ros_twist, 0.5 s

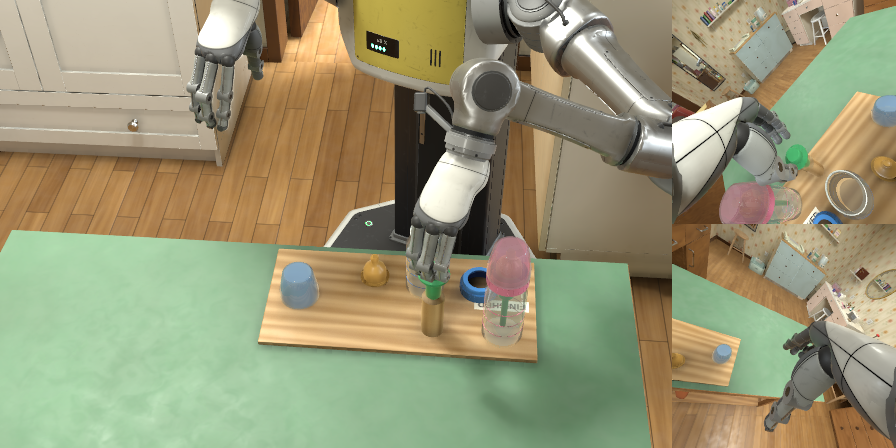R 559 -62 277, 0 0 -100, 100 0 0, 104, tips 9 -10 133, 25 112 135, 7 113 135, -11 113 131. L 625 273 163, 0 0 -100, -100 0 0, 42, tips 14 -22 134, 24 -79 136, 6 -80 135, -11 -80 131. Camera 1473 617 1106, -62 -36 -70, -47 88 -4

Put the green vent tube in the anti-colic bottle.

right_twist: {linear: {x: 0.000, y: 0.000, z: 0.000}, angular: {x: 0.00, y: 0.00, z: 0.00}}
right_gripper: {position: 0.104}
right_thumb: {thumb_x: 0.000, thumb_y: 0.000, thumb_z: 0.000}
right_index: {index_x: 0.000, index_y: 0.000, index_z: 0.000}
right_middle: {middle_x: 0.000, middle_y: 0.000, middle_z: 0.000}
right_ring: {ring_x: 0.000, ring_y: 0.000, ring_z: 0.000}
left_twist: {linear: {x: 0.001, y: 0.002, z: -0.021}, angular: {x: 0.00, y: 0.00, z: 0.00}}
left_gripper: {position: 0.036}
left_thumb: {thumb_x: 0.002, thumb_y: -0.008, thumb_z: 0.000}
left_index: {index_x: 0.000, index_y: 0.009, index_z: 0.000}
left_middle: {middle_x: 0.000, middle_y: 0.007, middle_z: 0.000}
left_ring: {ring_x: 0.000, ring_y: 0.007, ring_z: 0.000}
